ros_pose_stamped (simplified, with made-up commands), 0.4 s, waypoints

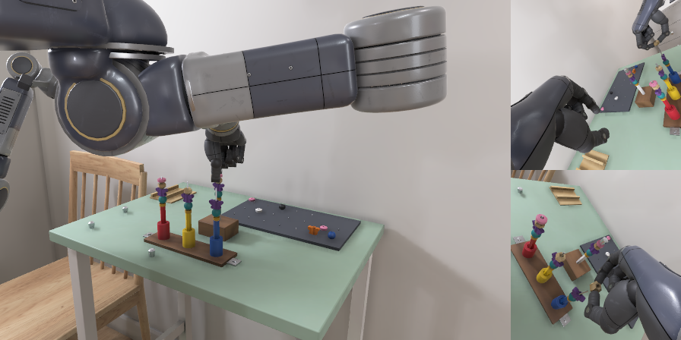R 381 -137 171, 3 1 -100, 87 50 3, 4, tips 18 33 106, 18 59 108, 6 45 63, -10 43 55, -22 42 51. L 400 184 242, 25 -36 -90, -51 74 -44, 14, tips 15 -27 125, 15 -68 126, 6 -44 74, -10 -40 66, -22 -39 60. Base. Camera -215 -558 391, 84 47 -26, 49 -87 2
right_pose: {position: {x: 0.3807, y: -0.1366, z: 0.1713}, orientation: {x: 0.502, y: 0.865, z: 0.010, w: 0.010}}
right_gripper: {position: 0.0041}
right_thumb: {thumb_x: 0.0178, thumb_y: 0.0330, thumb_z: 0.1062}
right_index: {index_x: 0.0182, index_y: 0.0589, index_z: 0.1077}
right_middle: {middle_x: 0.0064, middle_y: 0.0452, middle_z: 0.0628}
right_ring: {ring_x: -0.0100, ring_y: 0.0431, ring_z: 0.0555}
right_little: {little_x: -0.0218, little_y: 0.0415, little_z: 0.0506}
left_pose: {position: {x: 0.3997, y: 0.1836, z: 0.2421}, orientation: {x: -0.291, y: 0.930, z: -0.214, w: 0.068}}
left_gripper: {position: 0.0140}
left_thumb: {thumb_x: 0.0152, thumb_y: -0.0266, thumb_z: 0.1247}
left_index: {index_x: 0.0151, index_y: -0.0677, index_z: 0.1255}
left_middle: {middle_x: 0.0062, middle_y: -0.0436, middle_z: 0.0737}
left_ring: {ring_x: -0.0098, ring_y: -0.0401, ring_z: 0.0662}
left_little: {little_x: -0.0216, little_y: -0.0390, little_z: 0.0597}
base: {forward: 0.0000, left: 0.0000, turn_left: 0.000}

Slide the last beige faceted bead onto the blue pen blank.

right_pose: {position: {x: 0.3823, y: -0.1368, z: 0.1510}, orientation: {x: 0.502, y: 0.865, z: 0.010, w: 0.009}}
right_gripper: {position: 0.0000}
right_thumb: {thumb_x: 0.0178, thumb_y: 0.0374, thumb_z: 0.1037}
right_index: {index_x: 0.0192, index_y: 0.0521, index_z: 0.1045}
right_middle: {middle_x: 0.0065, middle_y: 0.0445, middle_z: 0.0624}
right_ring: {ring_x: -0.0102, ring_y: 0.0434, ring_z: 0.0553}
right_little: {little_x: -0.0214, little_y: 0.0415, little_z: 0.0506}
left_pose: {position: {x: 0.3995, y: 0.1837, z: 0.2421}, orientation: {x: -0.291, y: 0.930, z: -0.213, w: 0.069}}
left_gripper: {position: 0.0139}
left_thumb: {thumb_x: 0.0154, thumb_y: -0.0266, thumb_z: 0.1247}
left_index: {index_x: 0.0149, index_y: -0.0673, index_z: 0.1254}
left_middle: {middle_x: 0.0061, middle_y: -0.0430, middle_z: 0.0738}
left_ring: {ring_x: -0.0098, ring_y: -0.0399, ring_z: 0.0659}
left_little: {little_x: -0.0215, little_y: -0.0390, little_z: 0.0598}
